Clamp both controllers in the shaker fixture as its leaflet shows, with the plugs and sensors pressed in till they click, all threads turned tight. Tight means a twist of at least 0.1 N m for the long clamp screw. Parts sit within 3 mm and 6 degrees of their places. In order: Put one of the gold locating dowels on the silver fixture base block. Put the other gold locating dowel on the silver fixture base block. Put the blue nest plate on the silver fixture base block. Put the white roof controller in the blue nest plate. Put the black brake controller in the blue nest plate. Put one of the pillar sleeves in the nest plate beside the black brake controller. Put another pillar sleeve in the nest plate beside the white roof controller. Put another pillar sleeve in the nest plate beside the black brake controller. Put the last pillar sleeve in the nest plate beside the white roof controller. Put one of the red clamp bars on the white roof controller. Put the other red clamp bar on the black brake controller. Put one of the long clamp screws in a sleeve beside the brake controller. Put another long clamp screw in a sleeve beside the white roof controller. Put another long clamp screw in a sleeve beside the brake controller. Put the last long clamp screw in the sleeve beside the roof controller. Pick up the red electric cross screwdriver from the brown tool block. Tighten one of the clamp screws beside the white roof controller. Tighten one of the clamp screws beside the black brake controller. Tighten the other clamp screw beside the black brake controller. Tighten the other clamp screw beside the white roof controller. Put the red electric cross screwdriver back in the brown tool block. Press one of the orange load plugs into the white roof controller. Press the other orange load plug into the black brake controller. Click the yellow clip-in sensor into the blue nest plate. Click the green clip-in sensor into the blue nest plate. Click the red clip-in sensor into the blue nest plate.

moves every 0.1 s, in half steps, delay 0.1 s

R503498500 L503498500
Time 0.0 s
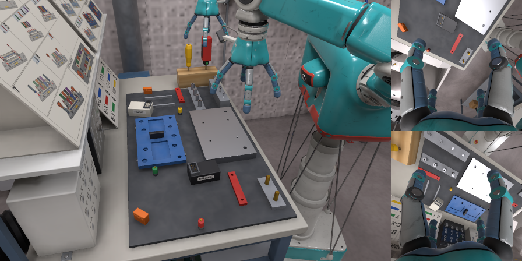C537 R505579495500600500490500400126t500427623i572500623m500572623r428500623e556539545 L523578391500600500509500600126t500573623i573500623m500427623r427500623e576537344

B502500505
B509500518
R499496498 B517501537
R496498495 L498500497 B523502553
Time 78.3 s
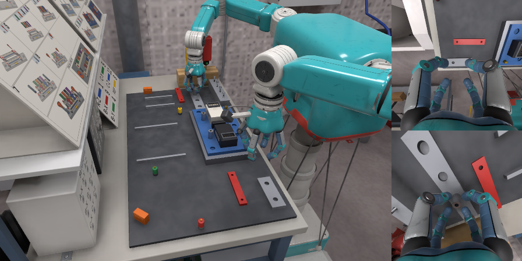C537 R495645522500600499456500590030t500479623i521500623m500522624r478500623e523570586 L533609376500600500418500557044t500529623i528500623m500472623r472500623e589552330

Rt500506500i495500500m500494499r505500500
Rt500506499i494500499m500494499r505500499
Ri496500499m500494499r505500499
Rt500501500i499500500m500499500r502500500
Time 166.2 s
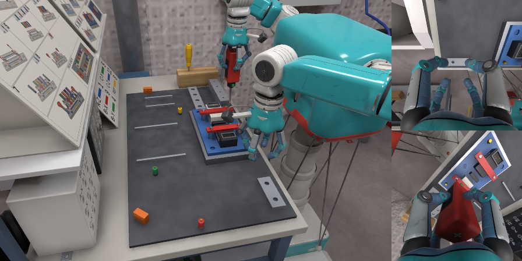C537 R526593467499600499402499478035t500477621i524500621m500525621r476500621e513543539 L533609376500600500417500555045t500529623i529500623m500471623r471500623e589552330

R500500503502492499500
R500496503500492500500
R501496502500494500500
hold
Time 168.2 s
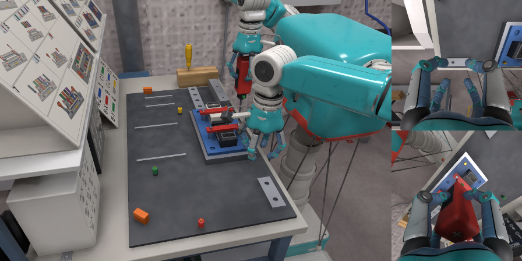C537 R532590440499600500402499481035t500476621i524500621m500525621r476500622e518540512 L533609376500600500417500555045t500529623i529500623m500471623r471500623e589552330

R503508500
R503508500
R503510500
R501512502
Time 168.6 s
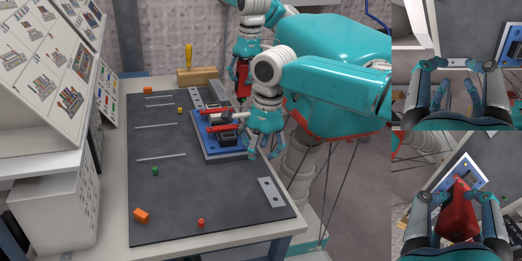C537 R532592440499600500402499481035t500477621i524500621m500525621r476500622e518541512 L533609376500600500417500555045t500529623i529500623m500471623r471500623e589552330

R501518502
R500520500
hold
R498520501
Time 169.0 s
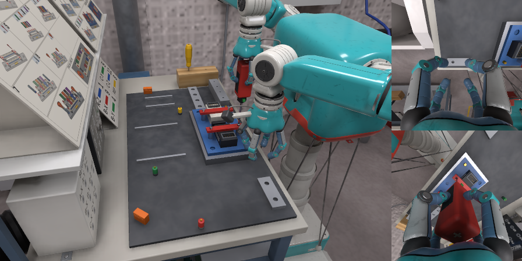C537 R532592440499600499402499481035t500477621i524500621m500525621r476500621e518541512 L533609376500600500417500555045t500529623i529500623m500471623r471500623e589552330

hold
hold
hold
hold
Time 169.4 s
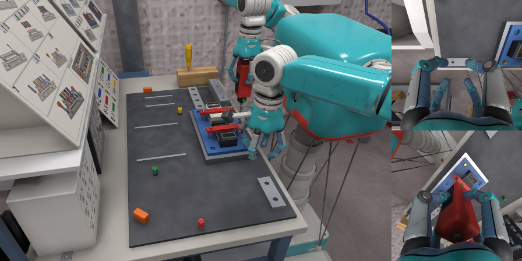C537 R532592440499600499402499481035t500477621i524500621m500525621r476500621e518541512 L533609376500600500417500555045t500529623i529500623m500471623r471500623e589552330

hold
R500520500
hold
hold
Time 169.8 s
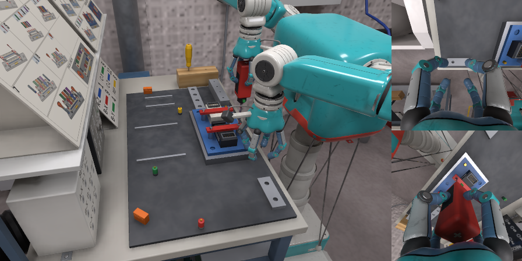C537 R532593440499600499402499481035t500477621i524500621m500525621r476500621e518541512 L533609376500600500417500555045t500529623i529500623m500471623r471500623e589552330

R500520503
hold
hold
hold
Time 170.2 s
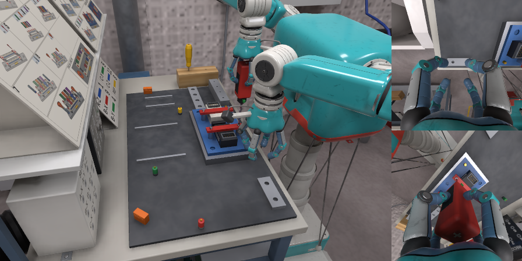C537 R532593440499600499402499481035t500477621i524500621m500525621r476500621e517541512 L533609376500600500417500555045t500529623i529500623m500471623r471500623e589552330

R498520501
hold
hold
hold
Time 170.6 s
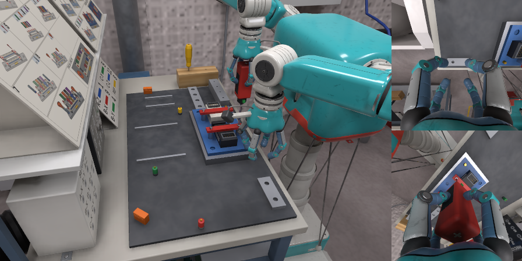C537 R532593440499600499402499481035t500477621i524500621m500525621r476500621e517542512 L533609376500600500417500555045t500529623i529500623m500471623r471500623e589552330

hold
hold
hold
hold
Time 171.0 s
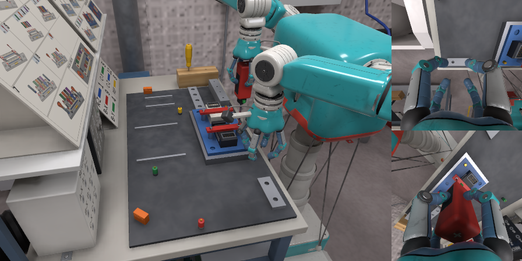C537 R532593440499600499402499479035t500477621i524500621m500525621r476500621e517542512 L533609376500600500417500555045t500529623i529500623m500471623r471500623e589552330

hold
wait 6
R498510501502498499500
R498506501502492499500
R498500501500492500500
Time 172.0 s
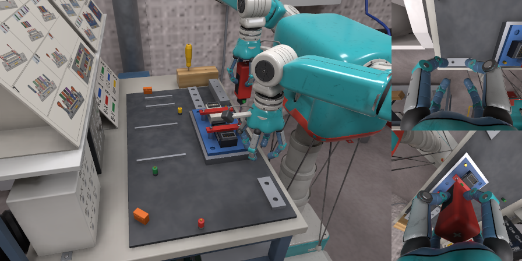C537 R532593440500600500403499477035t500477621i524500621m500525621r476500621e517542512 L533609376500600500417500555045t500529623i529500623m500471623r471500623e589552330

R500494500500492500500
hold
hold
hold
